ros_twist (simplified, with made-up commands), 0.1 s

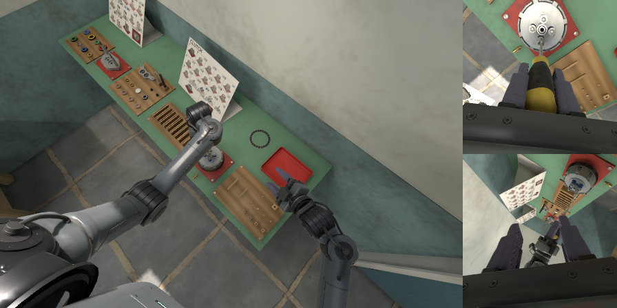R 467 6 1133, 45 72 -54, -79 4 -61, 52. L 489 326 1044, -2 0 -100, 46 -89 -1, 32. Base. Head 31 67. Camera 210 30 1838, 34 20 -92, 52 -86 0

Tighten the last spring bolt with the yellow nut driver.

right_twist: {linear: {x: 0.000, y: 0.000, z: 0.000}, angular: {x: 0.00, y: 0.00, z: 0.00}}
right_gripper: {position: 0.052}
left_twist: {linear: {x: 0.000, y: 0.000, z: 0.000}, angular: {x: -0.02, y: 0.00, z: 0.04}}
left_gripper: {position: 0.000}
cmd_vel: {linear: {x: 0.000, y: 0.000}, angular: {z: 0.00}}
head: {pan: 0.00, tilt: 0.00}
